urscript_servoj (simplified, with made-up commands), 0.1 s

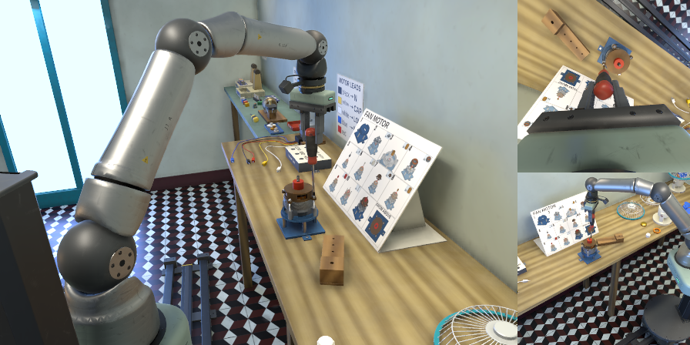R joints 16 37 -17 67 11 78 -1, 592 -263 277, 0 0 -100, 51 86 0, 31. Torso joints 507. Base. Camera -439 -409 610, 89 25 -38, 25 -97 -7
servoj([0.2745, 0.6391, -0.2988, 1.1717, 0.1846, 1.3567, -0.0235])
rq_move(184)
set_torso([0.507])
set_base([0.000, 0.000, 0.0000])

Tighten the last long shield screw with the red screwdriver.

servoj([0.2186, 0.6559, -0.3951, 1.1654, 0.2393, 1.3692, 0.4165])
rq_move(205)
set_base([0.000, 0.000, 0.0001])
